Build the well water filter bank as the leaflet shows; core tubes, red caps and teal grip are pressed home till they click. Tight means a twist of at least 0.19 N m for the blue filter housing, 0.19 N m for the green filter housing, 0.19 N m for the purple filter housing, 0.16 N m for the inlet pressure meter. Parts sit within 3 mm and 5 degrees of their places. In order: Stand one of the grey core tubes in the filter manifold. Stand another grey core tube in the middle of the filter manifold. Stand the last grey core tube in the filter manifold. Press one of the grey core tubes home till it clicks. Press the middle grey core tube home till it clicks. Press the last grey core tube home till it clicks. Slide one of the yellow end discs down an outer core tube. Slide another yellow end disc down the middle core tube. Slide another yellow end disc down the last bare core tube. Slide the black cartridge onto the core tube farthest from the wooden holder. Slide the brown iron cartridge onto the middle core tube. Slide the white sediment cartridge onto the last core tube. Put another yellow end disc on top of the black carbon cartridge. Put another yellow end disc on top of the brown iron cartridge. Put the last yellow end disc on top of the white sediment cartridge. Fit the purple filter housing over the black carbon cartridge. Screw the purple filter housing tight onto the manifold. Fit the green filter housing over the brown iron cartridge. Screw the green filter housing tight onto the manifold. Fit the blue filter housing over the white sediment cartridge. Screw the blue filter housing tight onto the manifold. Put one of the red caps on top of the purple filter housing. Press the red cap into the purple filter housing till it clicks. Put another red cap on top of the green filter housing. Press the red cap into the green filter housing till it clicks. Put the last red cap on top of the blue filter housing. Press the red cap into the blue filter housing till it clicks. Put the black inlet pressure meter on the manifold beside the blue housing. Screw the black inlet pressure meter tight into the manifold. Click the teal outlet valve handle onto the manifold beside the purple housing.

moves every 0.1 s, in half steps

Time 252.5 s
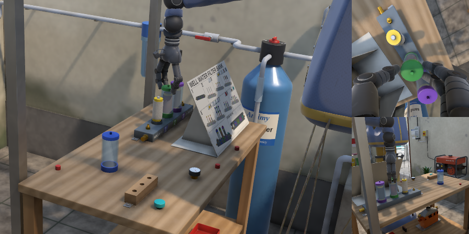C520 R502657759501600500445501584055t500462676i515539678m485540678e604541771

R500496497501500501500
Ri500502500
Rm500500499
R503496497500488500500i500499500m500499500
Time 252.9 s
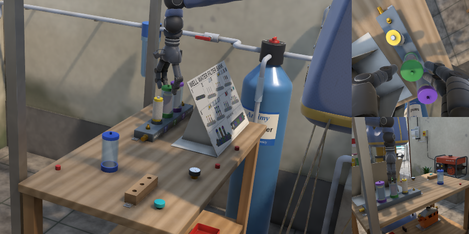C520 R502657759501600501445500584064t500457676i515543678m485544678e604541771

R503496497500466500500e492476500
R501496499500440500500e489466499
R501496499500418500500
R504498499499404499500e490482498
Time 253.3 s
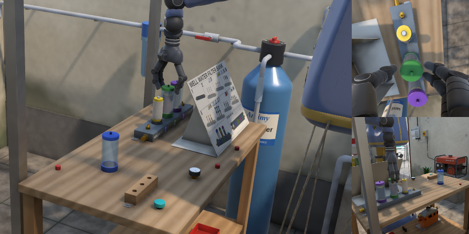C520 R503657760500600500417500555064t500457676i515543678m485543678e603536771

R503496500499400499500
R500496500500400500500
R501496499500400500500
R503496500500400500500e487484498
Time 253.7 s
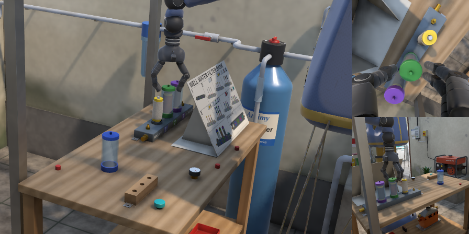C520 R503657760501600500401501485064t500457676i515543678m485543678e602532771

R500494500500400500500
R500496500500400500500
R501498499500400500500e486480497
R499496499500400500500
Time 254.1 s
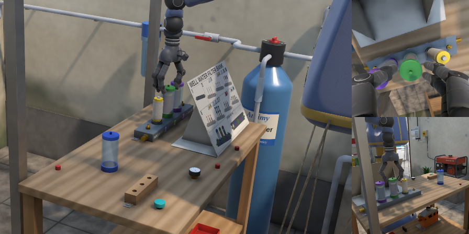C520 R503657761501600500430500428064t500457676i515543678m485543678e601528771

R499496499500402500500
R500498497500406500500
R499494499501410501500
R499496496500408500500
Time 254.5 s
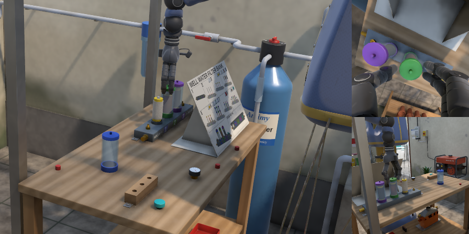C520 R502657761501600500494500400064t500457676i515543678m485543678e599524770

R499496496500404500500
R499496496500402500500
R500496497501400499500
R499496496501400499500e481478491
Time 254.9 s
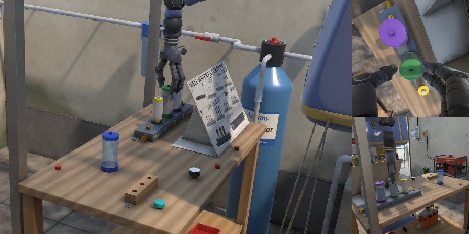C520 R502657761501600500568499426064t500457676i515543678m485543678e596520769

R497496494500400500500
R500496494500400500500
R502494496500398500500e483474491
R503496494500396500500
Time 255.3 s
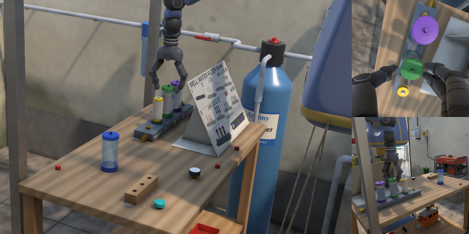C520 R501657760501600500600499492064t500457676i515543678m485543678e594514767

R500496494500396500500
R502498496500396500500e482478489
R503496494500396500500
R503496494500396500500t500504500i500496500m500496500
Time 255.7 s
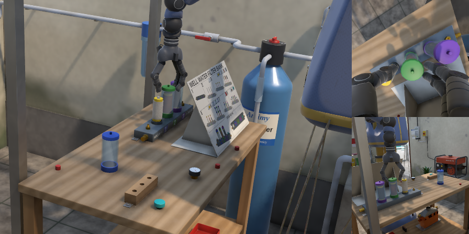C520 R502657760501600501577499564064t500457676i515543678m485543678e591508765

R503496494500396500500i500495500m500495500e478472485
R503496497499398499500t500504500m500495500
R503494497500434500500t500504500i500501500m500499500
R500494497500476500500t500504500i500501500m500501500
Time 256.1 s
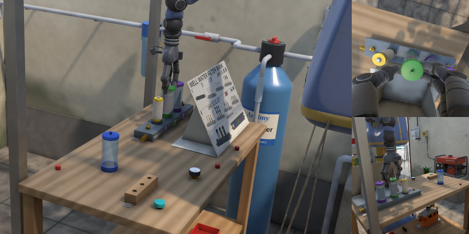C520 R502657759501600500521500598056t500461676i515540678m485539678e588502763

R501496499500496500500t500504500m500501500
Rt500504500
Rt500504500
R502496496500504500500t500501500i500499500m500498500
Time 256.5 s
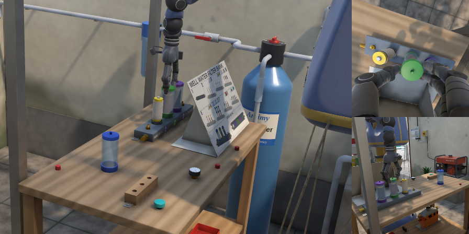C520 R502657759501600500519500598053t500465676i515541678m485540678e587501763

R502498496500522500500t500508498i500493499m500493499e512538513
R500498497500546500500t500514496i500488498m500487498e529568525
R501498499500572500500t500516495i500486497m500485497
R501498499501590501500
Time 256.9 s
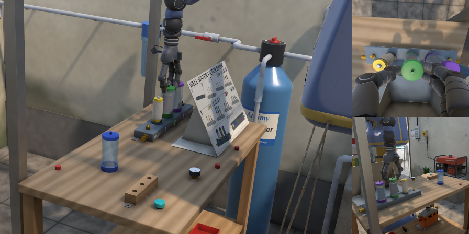C520 R502657760501600500548500587049t500467676i515538678m485539678e592510766

R500498497501600501500t500517495i500487498m500485497
R500496497500602500500
R502498496500600500500
R502498496500600500500
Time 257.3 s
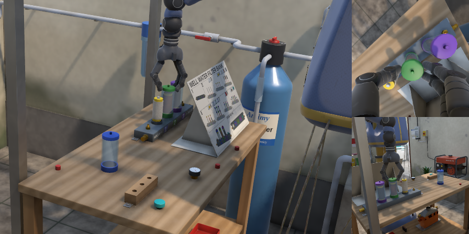C520 R501657760501600500591499541048t500467676i515538678m485538678e595517768

R503498494500602500500
R503498494500602500500e503526503
R503498494500600500500
R503498494500600500500
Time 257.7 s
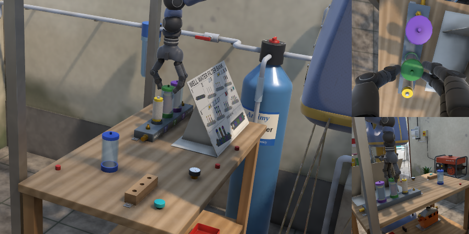C520 R501657761501600500592499460048t500467676i515537678m485538678e598522770

R503498494500600500500e501520501
R502498493500594500500
R502498493500590500500e499516501
R502498493500594500500
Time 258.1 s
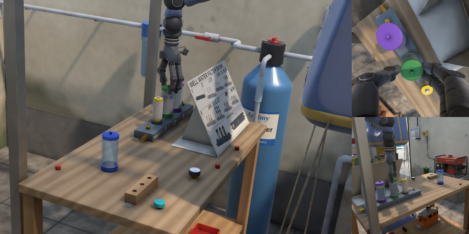C520 R502657761501600500551500414048t500466676i515537678m485537678e599526770

R500498492500598500500
R500498492501600501500e501524501
R500498492501602501500
R500498492500602500500
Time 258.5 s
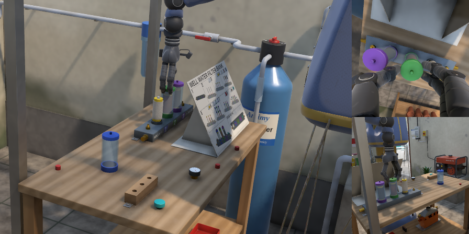C520 R503657761501600501472501404048t500466676i515536678m485537678e601530771

R500498492500602500500
R500498492501600501500e503522500
R499498490501600501500
R498498491500584500500
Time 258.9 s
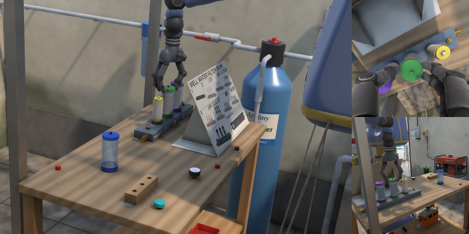C520 R503657761501600501414501448048t500466676i515536678m485537678e603535771

R499498493499560501500
R499498493499544501500e500508500
R497498494500538500500
R497498494500536500500
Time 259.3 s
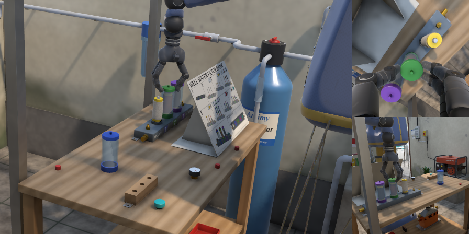C520 R503657760501600500401501484048t500466676i515536678m485537678e603537771

R497498494501536501500
R499498493501536501500
R499498493500536500500
R497498494500536500500
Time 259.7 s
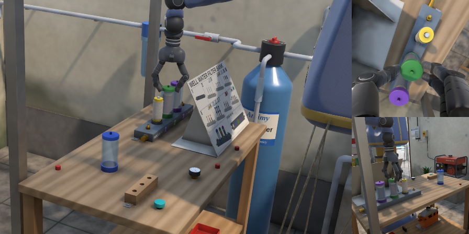C520 R503657760501600500401501511048t500466676i515536678m485537678e604538771

R497498494500538500500e489496497
R497498494501538501500e490482498
R497498494501536501500
R499498496500536500500
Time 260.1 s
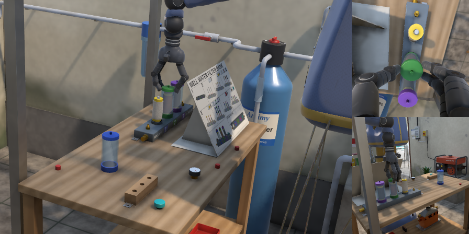C520 R503657760501600500406501535048t500466676i515536678m485537678e603537771

R499498496500536500500e492504497
R499498496500536500500
R500498494501538501500
R500498494501538501500
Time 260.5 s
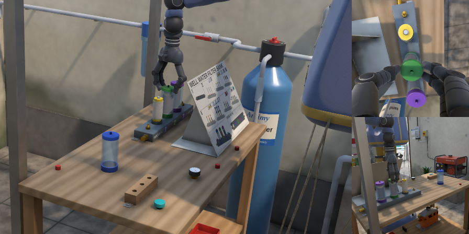C520 R503657760501600500421501562048t500466676i515537678m485537678e603537771

R499498496500536500500
R499498496500536500500
R499498496500538500500
R500498494500528500500
